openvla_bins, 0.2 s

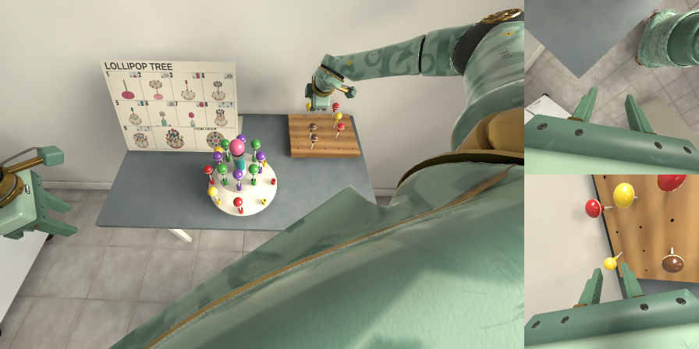R 183 -260 749, 1 4 100, -3 100 -4, 32. L -396 89 418, 0 50 86, 57 71 -42, 48. Base. Head -33 60. Camera 639, 0 -51 -86

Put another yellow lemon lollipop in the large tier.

128 128 133 128 128 128 82 128 128 128 128 128 128 111 128 128 128 128 128
